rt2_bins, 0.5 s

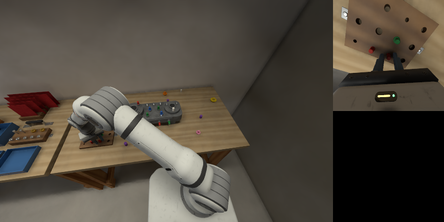R 367 554 35, 0 -1 -100, 57 -82 1, 25. Base. Head -3 49. Camera 1 146 725, 65 -3 -76, -5 -100 0

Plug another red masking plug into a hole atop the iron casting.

0 128 129 127 128 128 128 254 128 128 128 128 128
